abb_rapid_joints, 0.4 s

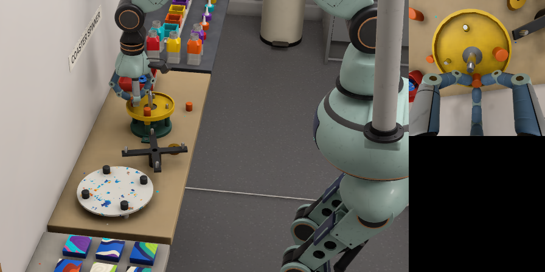R joints -12 43 86 -2 44 -46, 547 125 881, 1 1 -100, 51 86 1, 19, tips 0 -18 132, 15 8 132, -16 9 132. Torso joints 291. Base. Camera -41 1542 1840, 22 -79 -57, -96 -28 2
MoveAbsJ [-12.5,42.8,86.1,-1.9,43.8,-45.6], vmax, fine, tool0;
g_MoveTo 19.0;
Set_thumb [0.0,-17.8,131.9];
Set_index [14.8,8.2,132.1];
Set_middle [-15.5,8.6,132.1];
Set_torso [290.7];
Set_base [0.0,0.0,0.0];

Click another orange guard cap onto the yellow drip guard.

MoveAbsJ [-12.3,41.9,86.4,-1.8,44.4,-46.0], vmax, fine, tool0;
g_MoveTo 30.4;
Set_thumb [0.0,-23.8,132.3];
Set_index [20.1,11.4,132.5];
Set_middle [-20.7,11.7,132.5];
Set_base [0.2,0.0,0.0];
